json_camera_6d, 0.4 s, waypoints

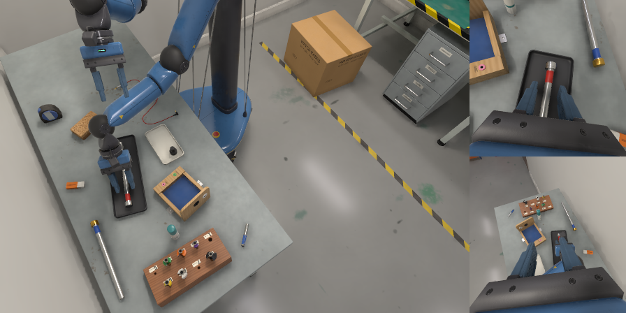R -314 -162 756, 13 93 35, -92 24 -30, 46. L -380 103 1001, 14 88 46, -95 25 -17, 40. Base. Camera 977, 3 -48 -88
{"right": {"position": [-0.314, -0.162, 0.756], "rotation": [0.360, 0.281, -0.890, -0.924, 0.243, -0.297], "gripper": 0.046}, "left": {"position": [-0.380, 0.103, 1.001], "rotation": [0.264, 0.416, -0.870, -0.954, 0.248, -0.171], "gripper": 0.040}, "base": [0.000, 0.000, 0.000]}

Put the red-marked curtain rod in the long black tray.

{"right": {"position": [-0.314, -0.162, 0.756], "rotation": [0.360, 0.281, -0.890, -0.924, 0.242, -0.297], "gripper": 0.046}, "left": {"position": [-0.384, 0.050, 0.953], "rotation": [0.264, 0.415, -0.871, -0.954, 0.248, -0.170], "gripper": 0.040}, "base": [0.000, 0.000, 0.000]}
